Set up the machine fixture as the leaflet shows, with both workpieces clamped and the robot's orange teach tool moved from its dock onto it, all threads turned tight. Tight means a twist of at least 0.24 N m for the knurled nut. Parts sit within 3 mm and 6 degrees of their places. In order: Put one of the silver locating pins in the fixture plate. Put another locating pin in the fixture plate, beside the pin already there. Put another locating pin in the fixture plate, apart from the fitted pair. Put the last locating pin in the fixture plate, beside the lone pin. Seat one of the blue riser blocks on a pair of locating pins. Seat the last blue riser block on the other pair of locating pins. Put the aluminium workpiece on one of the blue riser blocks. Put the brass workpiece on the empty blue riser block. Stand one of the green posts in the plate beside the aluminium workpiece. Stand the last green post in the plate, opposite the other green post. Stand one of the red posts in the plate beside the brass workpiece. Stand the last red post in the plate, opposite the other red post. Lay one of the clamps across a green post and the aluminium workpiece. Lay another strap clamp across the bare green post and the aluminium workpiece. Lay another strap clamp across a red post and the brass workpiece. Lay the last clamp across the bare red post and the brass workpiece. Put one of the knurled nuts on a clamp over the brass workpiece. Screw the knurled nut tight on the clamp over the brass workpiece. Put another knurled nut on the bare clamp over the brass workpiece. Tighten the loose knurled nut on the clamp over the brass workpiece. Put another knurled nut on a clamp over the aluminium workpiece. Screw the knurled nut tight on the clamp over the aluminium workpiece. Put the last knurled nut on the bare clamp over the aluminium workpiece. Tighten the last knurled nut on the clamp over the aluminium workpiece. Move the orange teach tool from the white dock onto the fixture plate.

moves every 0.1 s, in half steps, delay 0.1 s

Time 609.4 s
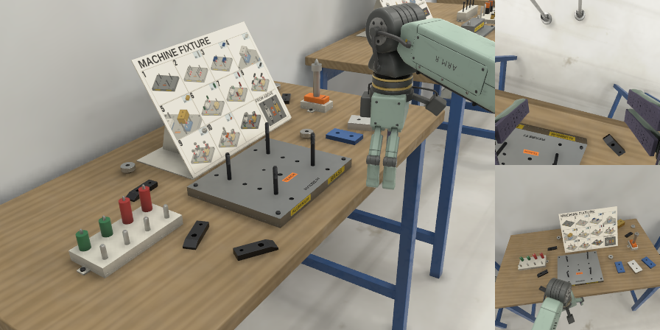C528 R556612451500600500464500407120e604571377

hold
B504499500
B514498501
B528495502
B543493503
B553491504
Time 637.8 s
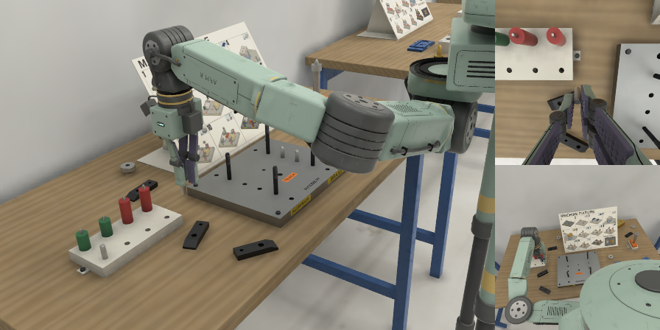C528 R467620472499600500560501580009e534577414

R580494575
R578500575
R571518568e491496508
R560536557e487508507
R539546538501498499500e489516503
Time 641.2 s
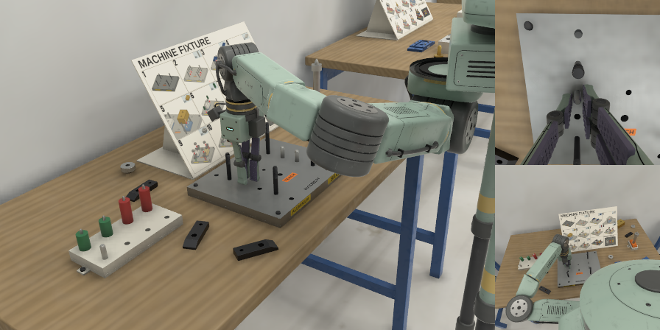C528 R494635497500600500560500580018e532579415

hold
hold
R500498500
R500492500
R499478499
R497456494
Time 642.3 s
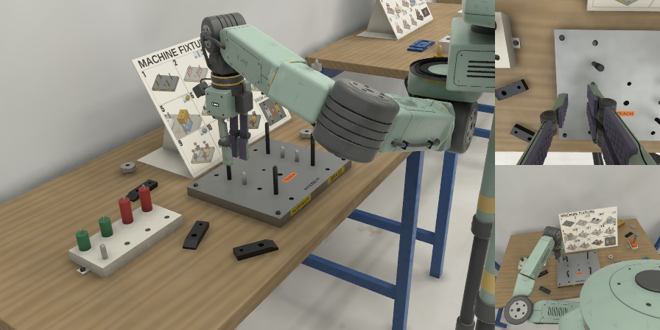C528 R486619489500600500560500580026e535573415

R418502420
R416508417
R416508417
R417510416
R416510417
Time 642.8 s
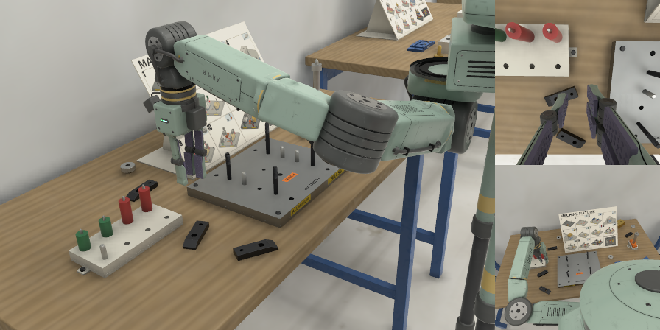C528 R465618468500600501560499580026e534577414

R416510417
R416510417
R417510419
R422512425
R431512433
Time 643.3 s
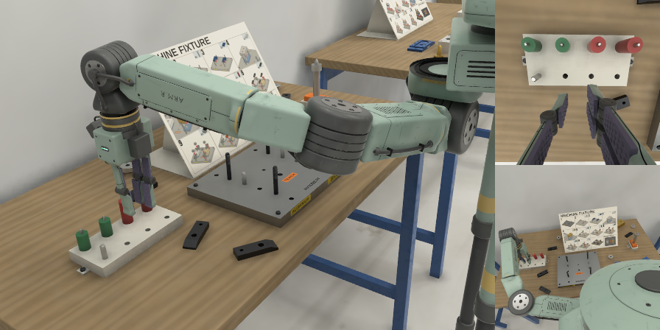C528 R443621447501600501560499580026e528580419

R446518446
R458520459497502503500
R472518474
R485512487
R493506496
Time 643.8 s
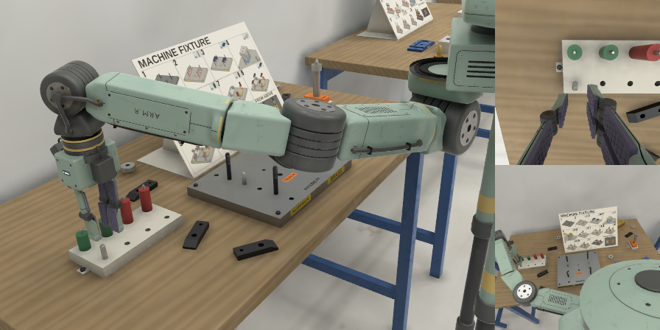C528 R432625436500600500560499580026e520582426

hold
hold
hold
R500506500
R500514500
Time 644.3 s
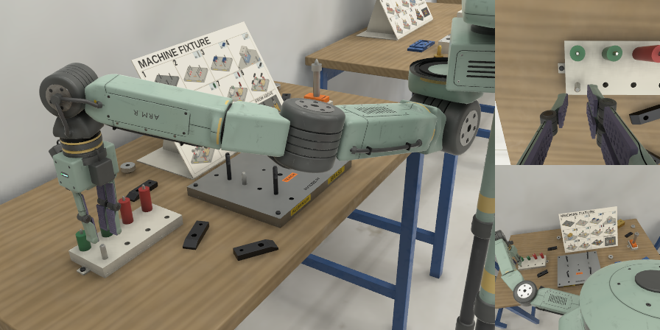C528 R432625436500600500560500580026e520583426

R500526500
R500534500
R500536500
R499532499500498500482
R499524499
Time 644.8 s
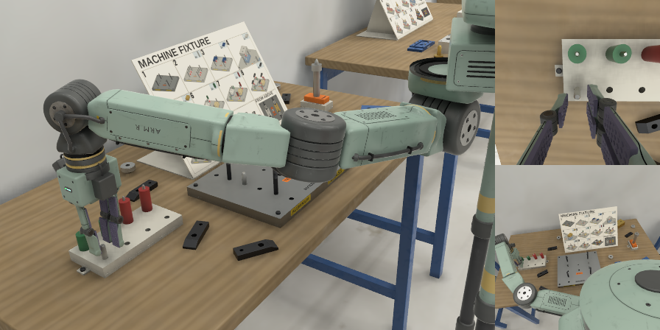C528 R432632436500600500560500580026e520586425

R500516500500500500500
hold
R500502500
hold
R500500500
R500500500500500500497
hold
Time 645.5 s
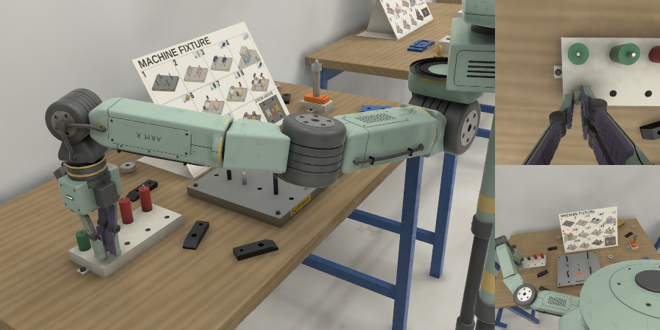C528 R432635436500600500560500580009e520588424

hold
R500492500
R501482501
R503468503
R507460504
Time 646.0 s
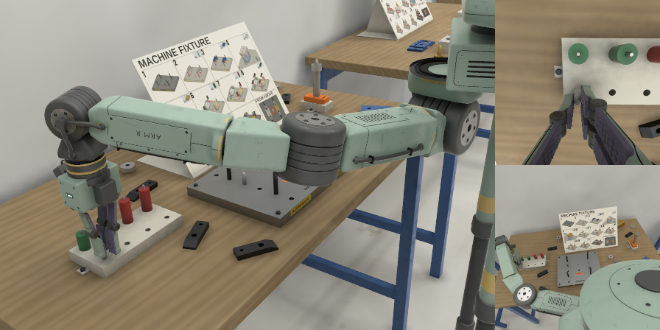C528 R432633436500600500560500580009e520586424

R521454516
R535456528
R557466545
R574480557
R585488566
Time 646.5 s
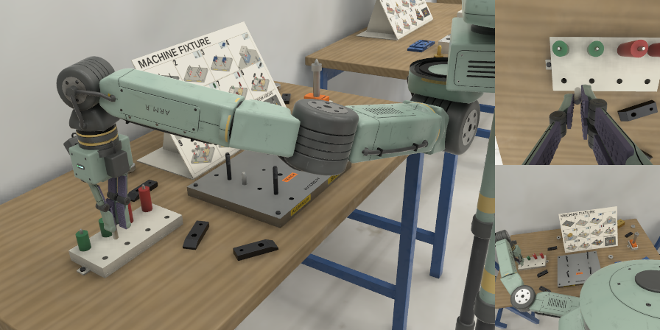C528 R439623442499600499560501580009e525581421

R583490567
R586490570
R585492568e529498478
R586492567
R586492567
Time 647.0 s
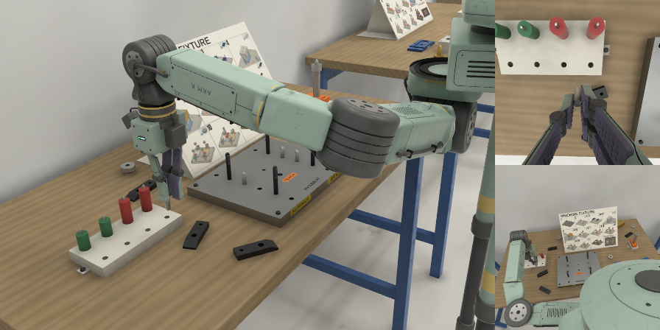C528 R461620459499600499560502580009e536579412

R585490568
R585490568
R586490570
R586490567
R581494564
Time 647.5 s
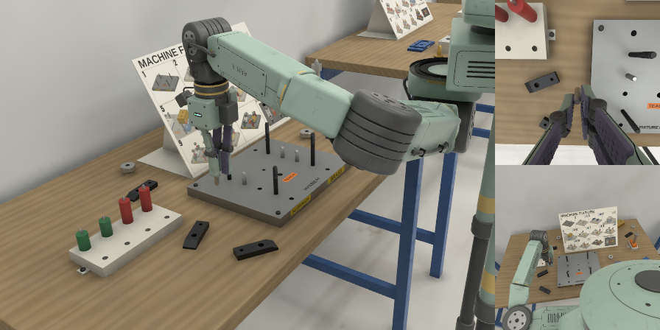C528 R483618476499600499560501580009e541575410

R575502561
R560518551
R542536535
R525548520
R511548509
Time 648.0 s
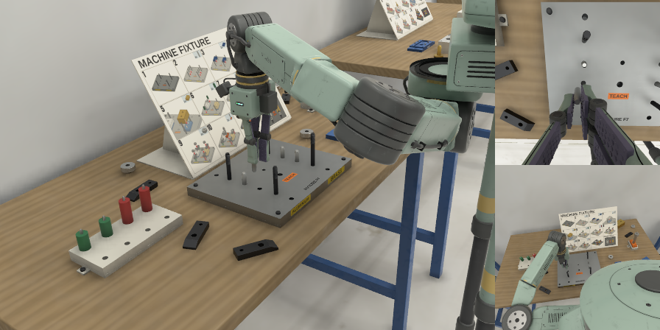C528 R500621490499600499560501580009e541572411

R503538503
R499524501
hold
hold
hold
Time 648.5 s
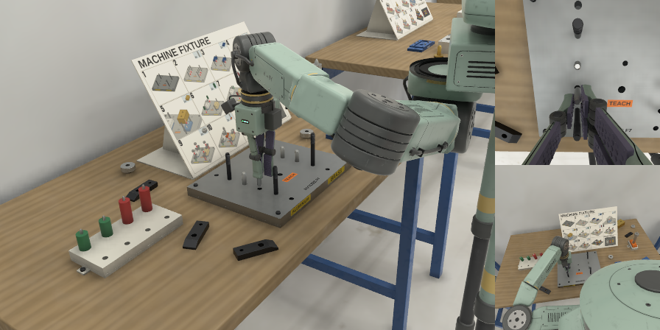C528 R502629491500600500560500580009e540576410

R500502500
R501506499
R501508499
R500510500
R500510500
R500510500
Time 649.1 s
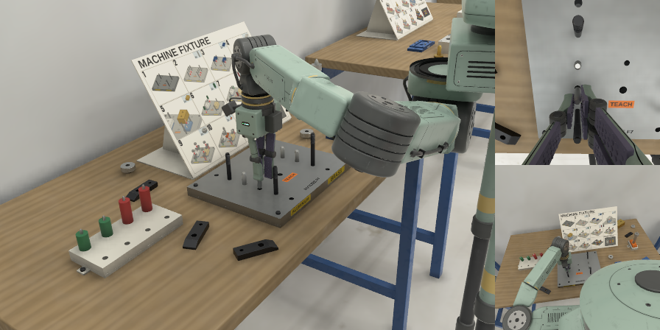C528 R502631491500600500560500580009e540576410

R500510500
R500512500
R500510500
R500510500
R500510500
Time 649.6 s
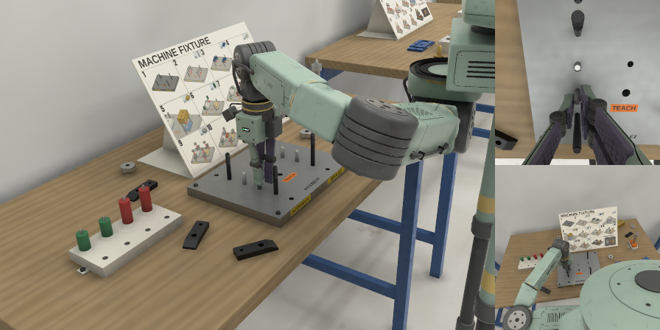C528 R502634491500600500560500580009e540578409

R500510500
R500508500
hold
hold
R500500500
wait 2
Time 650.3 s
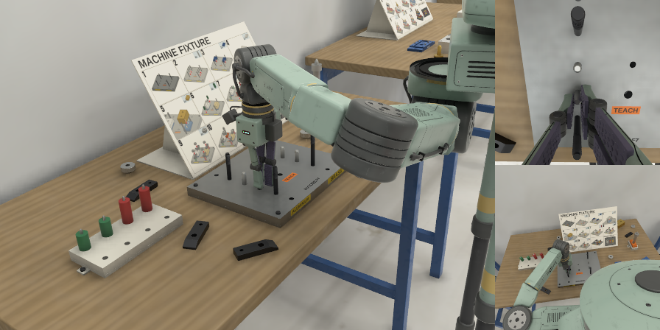C528 R502635491500600500560500580009e540578409

hold
R500500500500500500517
hold
hold
hold
hold
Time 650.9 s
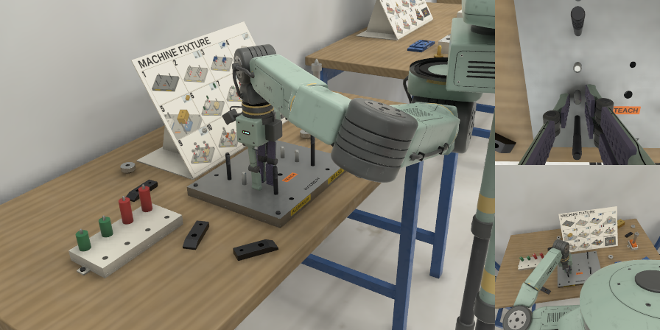C528 R502635491500600500560500580025e540578409

hold
R500498500
R500492500
R500480500
R500460500
R501442501
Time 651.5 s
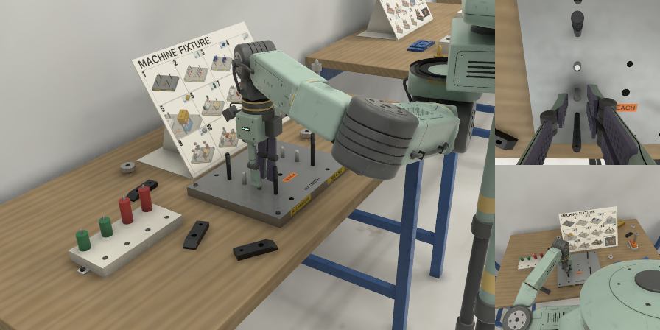C528 R502632491500600500560500580026e540577409

R506428506
R512426516500500500539
R525440535
R541462555
R555478572500500497500e464476540
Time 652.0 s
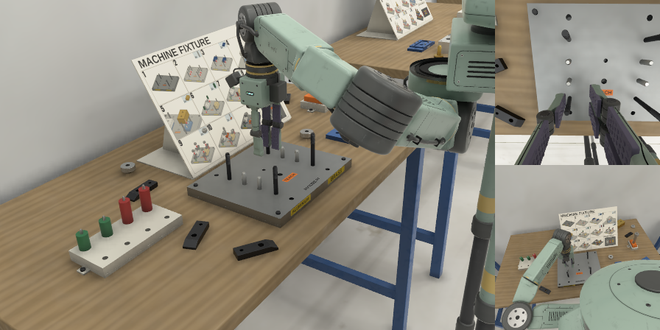C528 R506616496499600500560500580036e541569413

R565490582e445494550
R566496586e436500558
R567500588e432504568
R569500589e433500578
R569502586e433502586
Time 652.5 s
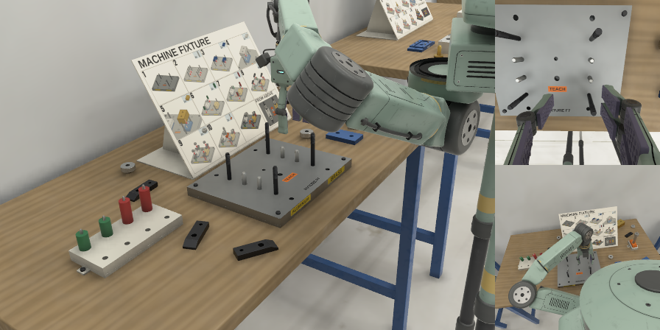C528 R522613517500600499560500580065e527566426

R567506588e437500596
R567514588e440506605
R566528586e438524612
R563536581e449524612
R563542581e455530621
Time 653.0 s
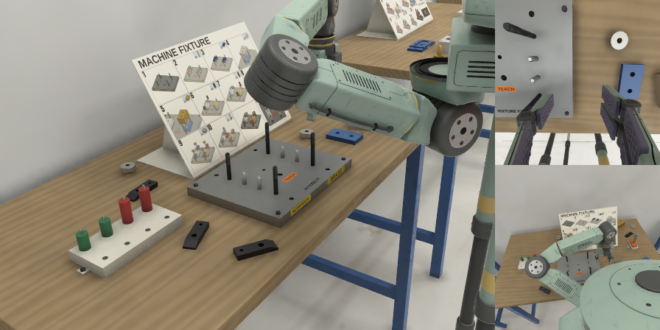C528 R540617540500600499560500580065e511567452

R560542578e469524615
R555542572e484510601
R547540560e497500583
R536536546503502500500e496510565
R525532535e492526552
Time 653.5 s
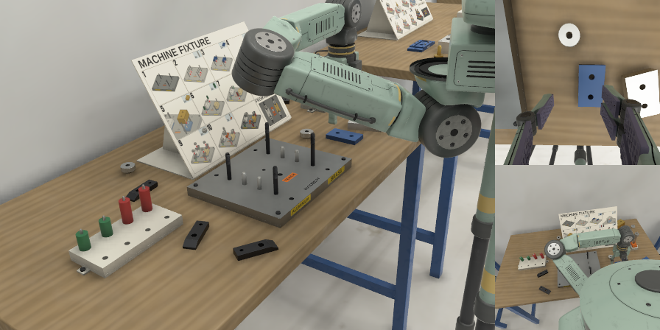C528 R554628558500600499560501580065e505570481

R514524520e491532534
R507514510e493526518
Re497516508
R500502503
hold
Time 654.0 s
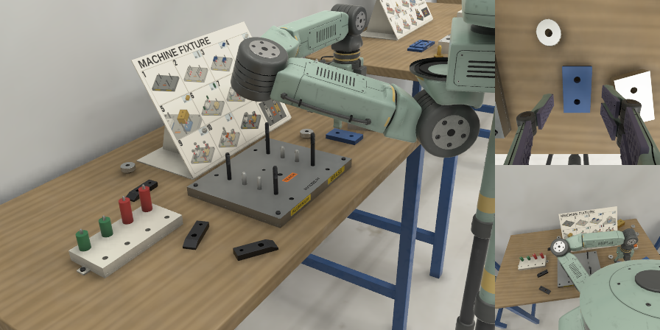C528 R557632562500600500560500580065e503576489

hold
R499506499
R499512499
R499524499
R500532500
